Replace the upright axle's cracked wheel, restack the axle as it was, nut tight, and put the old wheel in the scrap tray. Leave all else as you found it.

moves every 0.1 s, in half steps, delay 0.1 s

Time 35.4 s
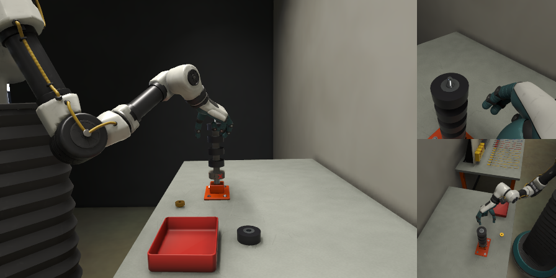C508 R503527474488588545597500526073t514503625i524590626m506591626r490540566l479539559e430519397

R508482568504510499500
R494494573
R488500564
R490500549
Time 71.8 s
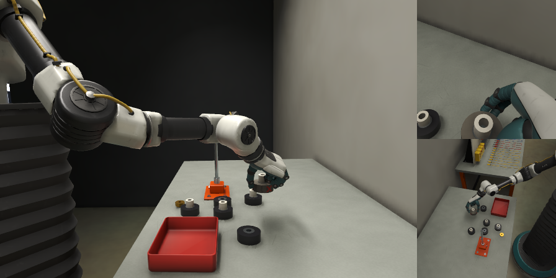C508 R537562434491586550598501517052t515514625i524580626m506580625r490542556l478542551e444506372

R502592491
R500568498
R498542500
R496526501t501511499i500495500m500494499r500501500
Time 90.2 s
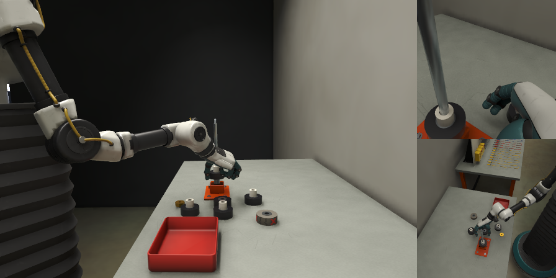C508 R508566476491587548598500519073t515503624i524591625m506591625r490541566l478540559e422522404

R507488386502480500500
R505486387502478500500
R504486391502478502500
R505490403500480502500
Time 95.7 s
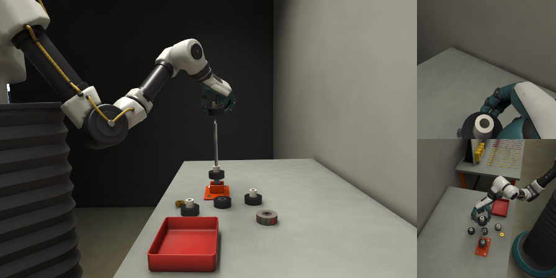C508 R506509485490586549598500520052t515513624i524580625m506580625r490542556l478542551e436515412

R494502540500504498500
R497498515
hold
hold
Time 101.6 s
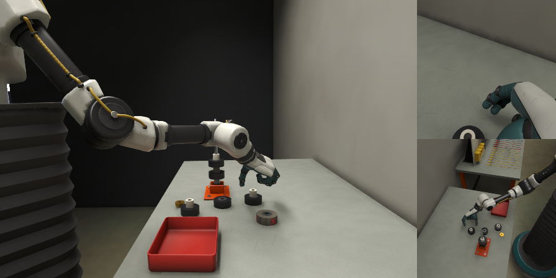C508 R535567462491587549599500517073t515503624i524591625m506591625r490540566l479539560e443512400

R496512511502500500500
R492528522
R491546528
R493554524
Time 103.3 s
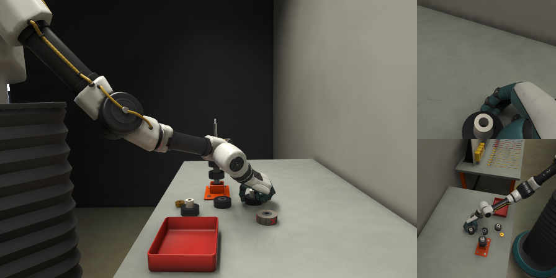C508 R534582467491586550599500517053t515513624i524581625m506582625r490540565l479539559e445509412

R498494498t500514498i500491499m500491499r500500497l501500497
Rr500500497
Rr500500497l500500498
Rt501515498i499493499r500500497l500500498
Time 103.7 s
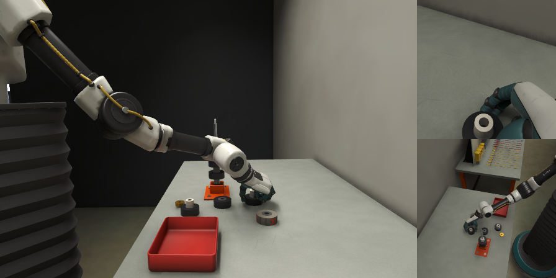C508 R534582467491586550599500517051t515514624i524580625m506581625r491540561l480539555e445509412

R496486501
R496470501r500501498l500501498
R498442500
R496416501
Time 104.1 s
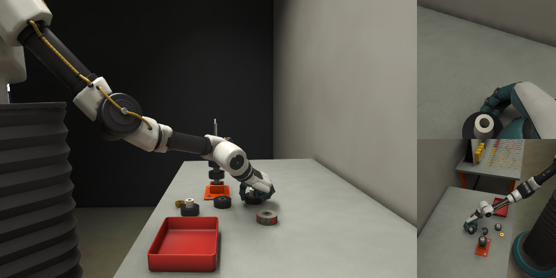C508 R534580467491586550599500517051t515514624i524580625m506581625r491540558l479539553e444510411

R493394504r499501499l500501499
R486386509
R481382516
R474384522r500502499l500501499
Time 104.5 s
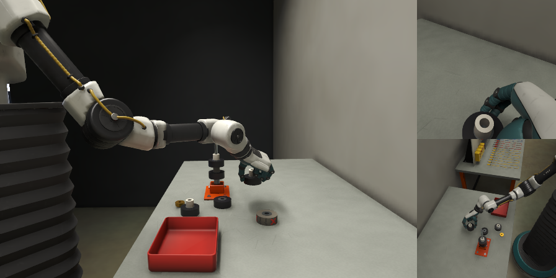C508 R534562468492586550599500516051t515514624i524580625m506580625r490541557l479541551e441513402

R472382524
R472384524
R472384524
R472384524
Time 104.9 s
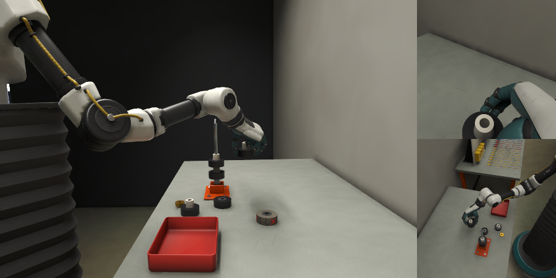C508 R529540472492586550599500516051t515514624i524580625m506580625r490543556l478542550e441513400

R471384526
R467388529
R460404535
R450428543
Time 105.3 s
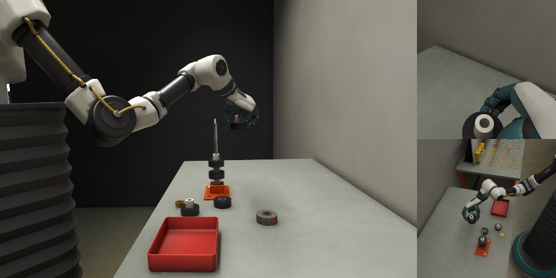C508 R523518477492586550599500516051t515514624i524580625m506580625r490543556l478542550e444511404

R437456554
R429482561
R434498556
R448504543
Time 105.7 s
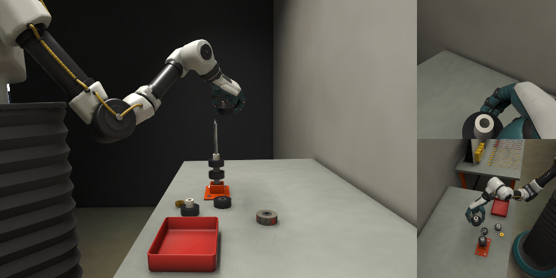C508 R512509486492586550599500516051t515514624i524580625m506580625r490543556l478542550e438512417

R466502525
hold
hold
hold
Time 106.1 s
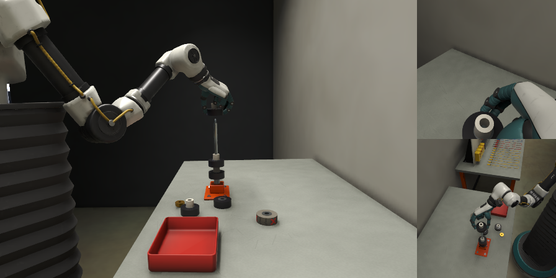C508 R505510492492586550599500517051t515514624i524580625m506580625r490543556l478542550e431514424

hold
R495506505496500499500
R493516507491500498500
R495524505
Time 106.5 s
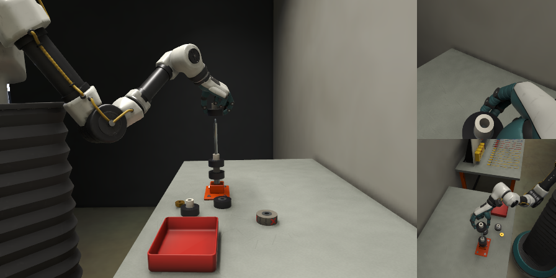C508 R505511492492587549599500517051t515514624i524580625m506580625r490543556l478542550e431514425

R496526501
R498524498
R498518498
hold
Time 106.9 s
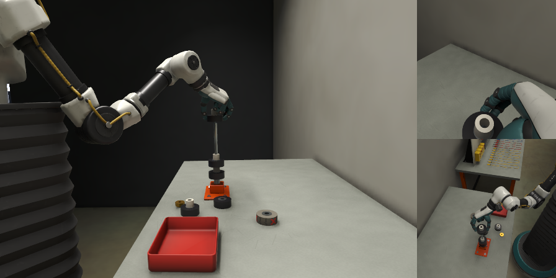C508 R505516493492588546599500517051t515514624i524580625m506580625r490543556l478542550e428515425

hold
hold
R496510501
R498524500
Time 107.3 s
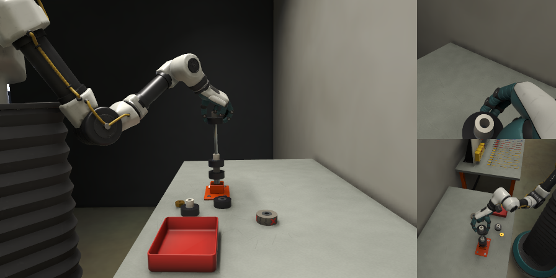C508 R505518493492588546599500517051t515514624i524580625m506580625r490543556l478542550e428515425

R496538499
R498542498
R496556501
R498568500
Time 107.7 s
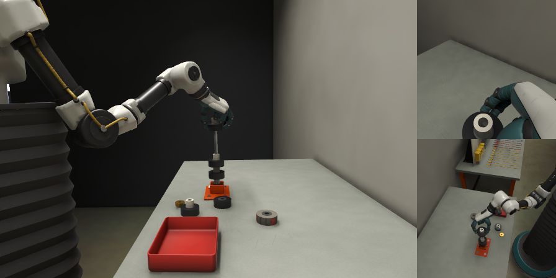C508 R505525493492588546599500517051t515514624i524579625m506580625r490543556l478542550e426517422

R496578501
R496574501
R496558499
R498538498t501512499i500495500m500494499
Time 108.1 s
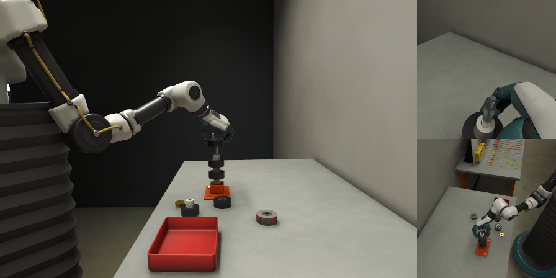C508 R505539493492588546599500517051t515514624i524579625m506580625r490543556l478542550e422519420

R498518498t500504500i500498500m500498500
R498504500t500499500i500501500m500501500
Rt500497500i500503500m500503500
Rt500495500i500505500m500505500
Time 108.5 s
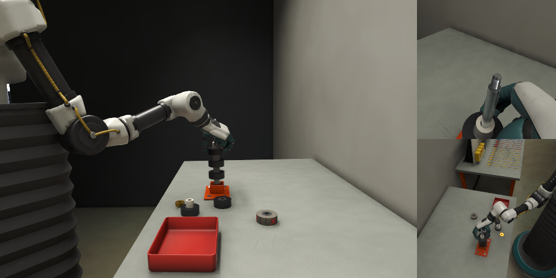C508 R505545493492588546599500517053t515512625i524580625m506581626r490543556l478542550e421520419

Rt500489500i500511500m500510500r500500503l500499503
Rt500492500i500508500m500508500r500499504
Rr500498507l501498506
Rm500501500r500499504l500499503
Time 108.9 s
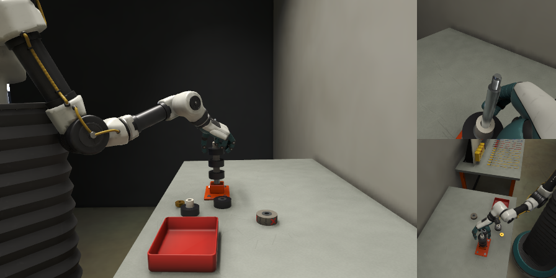C508 R505545493492588546599500517072t515503625i524590626m506590626r490542558l478541553e421520419

Rr500501504
Rr500500502l500500502
Rr500500502
hold
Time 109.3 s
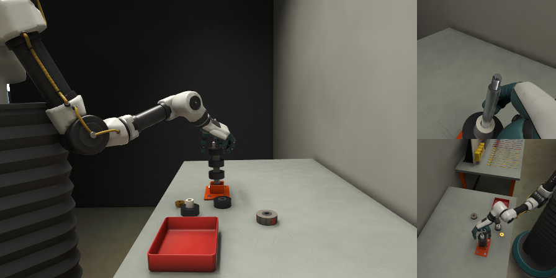C508 R505545493492588546599500517074t515502625i524590625m506591626r490541564l478540557e421520419

Rr500499501l500500502
R498496490r500499501
R501494473r500499501
R503494446l501500501
R506494417r500500501
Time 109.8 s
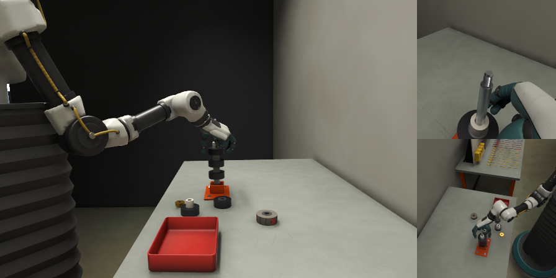C508 R505545490492588546599500517074t515502625i524591625m506591626r490540565l478540559e422520417

R494504399
R475516395502500500500
R453532399
R438542408502498502500
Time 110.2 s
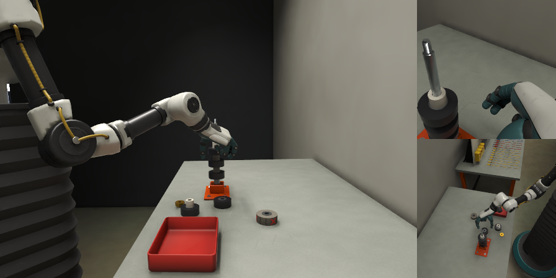C508 R504547470493588547599500516074t515502625i524591625m506591626r490540566l479540560e422522397

R433548414502498502500
R432550416502500502500
R437550421502500502500
R445548432
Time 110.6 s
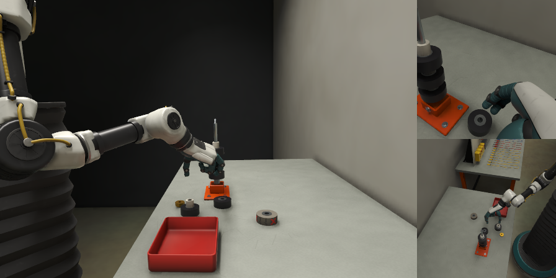C508 R491557453492587548599500517074t515502625i524591625m506591626r490540566l479540560e413521373

R459546451502500500500
R476544474502500500500
R490534492
R498516500
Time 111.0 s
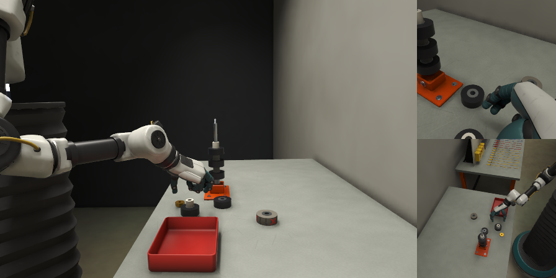C508 R484566444492586550599500517074t515502625i524591625m506591626r490540566l479540560e405517361

R500504502
hold
hold
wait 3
R501498504
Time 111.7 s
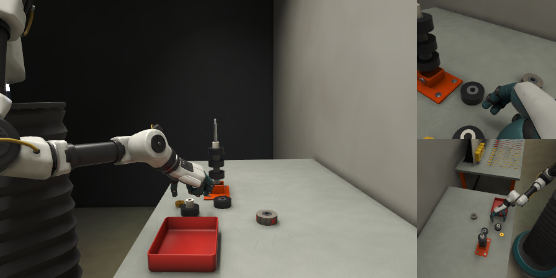C508 R484567444492586550599500517074t515502625i524591625m506591626r490540566l479540560e405517362

hold
hold
hold
R497514513
R495530524
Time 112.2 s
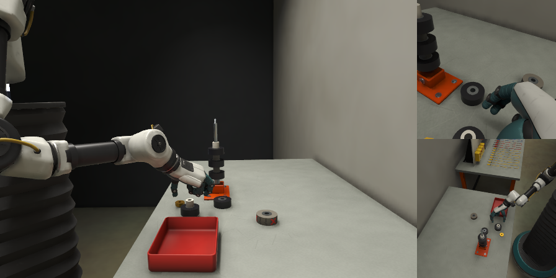C508 R484567444492586550599500517074t515502625i524591625m506591626r490540566l479540560e405518362

R494548530
R495554526
R495554515
R497544507
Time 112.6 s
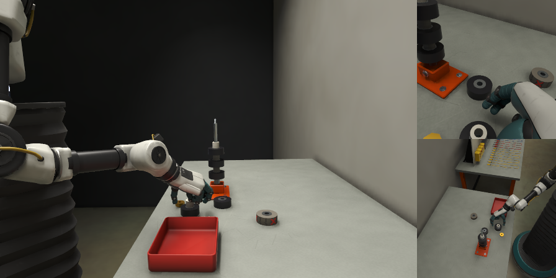C508 R483576448491586550599500517074t515502625i524591625m506591626r490540566l479540560e401521370

R500526502
hold
hold
Rt500505500i500494500m500494500
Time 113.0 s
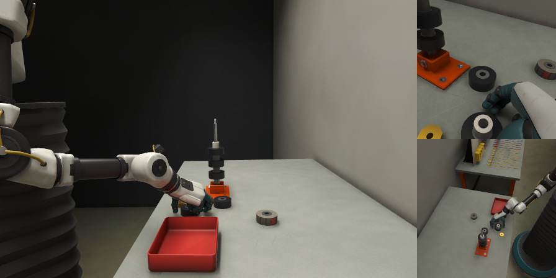C508 R483582449492586550599500517074t515502625i524591625m506591626r490540566l479540560e401522373

Rt500511500i500488500m500488500
Rt500511500i500488500m500488500
Rt500510500i500495500m500495500
Rt500499500m500499500
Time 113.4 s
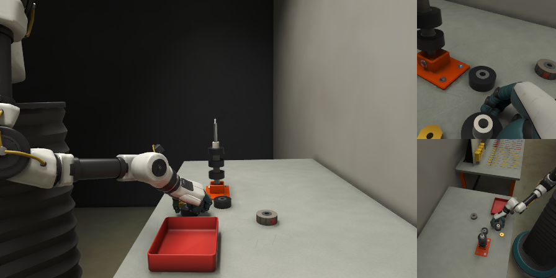C508 R483582449492586550599500517055t515511625i524580626m506581626r490540566l479540560e401522373

Rt501504500i499498500m500497499r500500499l500500499
Rt501509499i499494499m500494498r500500497l500500497
Rt501514498i499492499m500493498
R498498502r500500497
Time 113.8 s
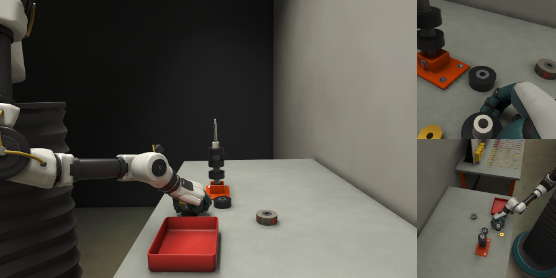C508 R483582449492586550599500517054t515511625i524580626m506580625r490540566l479540559e401522373

Rt500515498i500492499m500492499r500500497l501501498
Rl501501498
Rr500500497l501501498
Rr500500497l500500498
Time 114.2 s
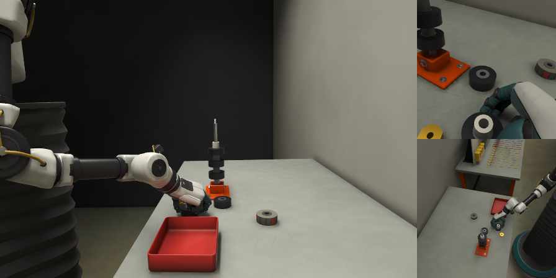C508 R483582449492586550599500517052t515512624i524578625m506579625r490540561l479540556e401523373

hold
R500488502r500501497l500500498
R500470502
R500444502
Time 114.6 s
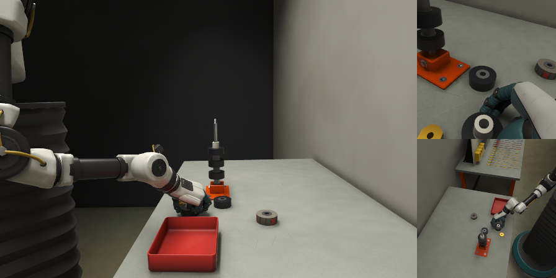C508 R483582449492586550599500517051t515512624i524578625m507579625r491540559l479541553e401522373

R501416504r499501499l500501498
R504394511
R509384523
R515384534t501515498r500501499
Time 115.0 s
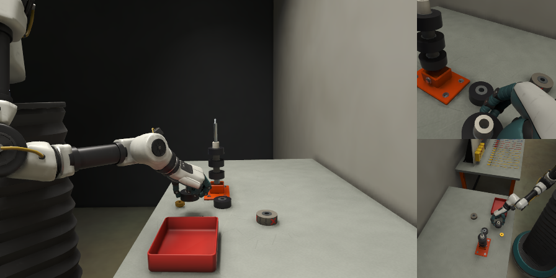C508 R484567450492586550599500517051t514512624i524578625m507579625r490542557l479541551e403521369

R521388545
R524390548
R523390551
R523390551
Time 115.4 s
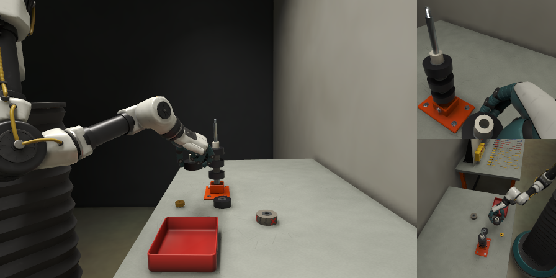C508 R487545457492586550599500517051t515512624i524578625m507579625r490542556l478542551e411521373

R523390551
R525390550
R525392550
R528404558
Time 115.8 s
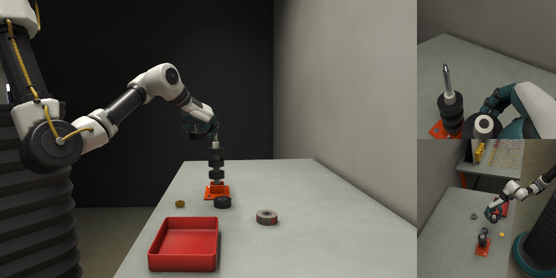C508 R492525466492586550599500517051t515512624i524578625m507579625r490542556l478542551e422522388

R532424569
R539452580
R542480587
R539498580
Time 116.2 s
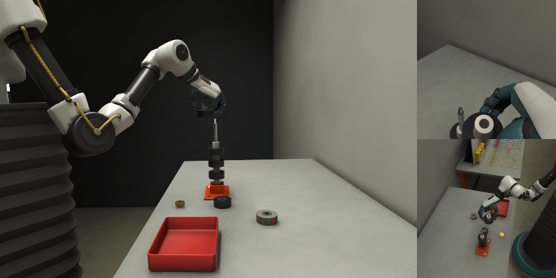C508 R499510479491586550599500517051t515512624i524578625m507579625r490542556l478542551e430518410

R529504561t502515498i499492499
R515502536
R505498513
R498496502
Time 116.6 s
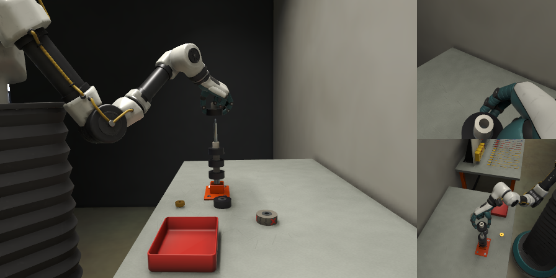C508 R505510492491587549598501517051t515512624i524578625m507579625r490542556l478542551e431514424

hold
hold
hold
hold
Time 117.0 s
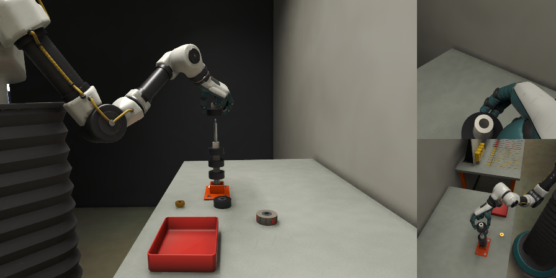C508 R505510492491587549599500517051t515512624i524578625m507579625r490542556l478542551e431514424

hold
R495496497
hold
hold
hold
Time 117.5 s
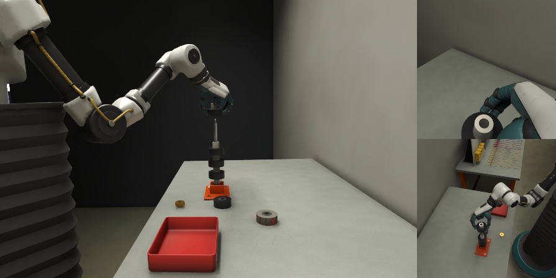C508 R505510492491586549599500517051t515512624i524578625m507579625r490542556l478542551e431514424

R498506502498500498500
R499518504494500499500
R497526505
R496526503
R496522501
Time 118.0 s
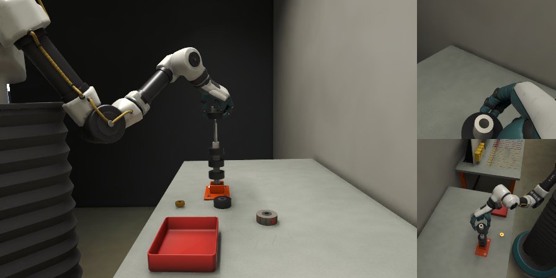C508 R505514493492588547599500517051t515512624i524578625m507579625r490542556l478542551e430514425

R496516499
hold
Rt500515498
R498496500
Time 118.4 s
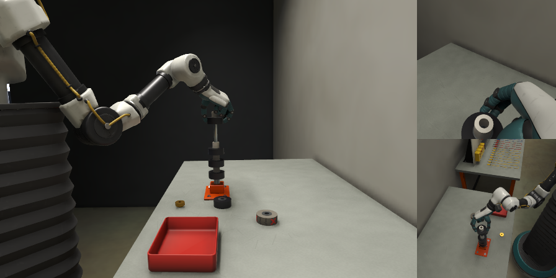C508 R505518493492588547599500517051t515512624i524578625m507579625r490542556l478542551e428515424

hold
hold
hold
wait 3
R496508499
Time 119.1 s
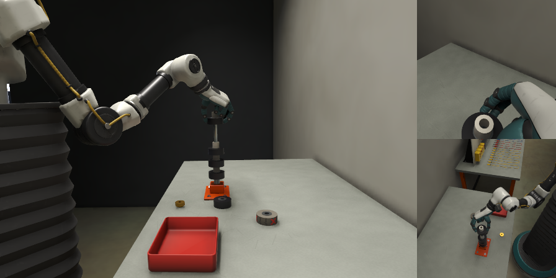C508 R505518493492588547599500517051t515512624i524578625m507579625r490542556l478542551e428515424

R496522499
R496534499
R498538500
R498546500
